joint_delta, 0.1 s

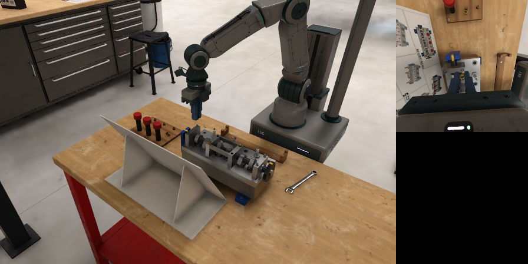R joints -1 18 -30 103 10 61 -124, 487 -185 204, 0 0 -100, -100 -2 0, 12. Torso joints 502. Base. Camera 1190 402 783, -63 -52 -58, -64 77 0

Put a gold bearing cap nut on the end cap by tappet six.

R504505509515502480475488 B500500500
